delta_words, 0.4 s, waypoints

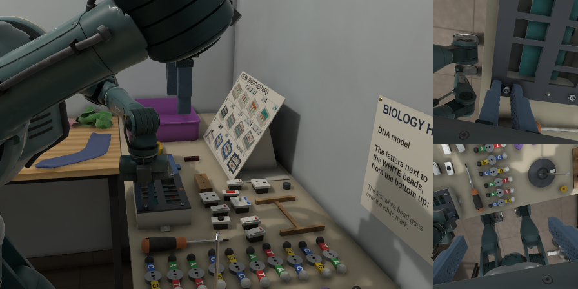R -58 173 681, 0 100 0, 24 0 -97, 110. L -156 498 899, 0 100 0, 99 0 15, 15. Base. Camera 562, 1 35 94, 100 -4 0

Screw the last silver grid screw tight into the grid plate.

R right 0 L right 0 tipaway 0 close 15 B500500500
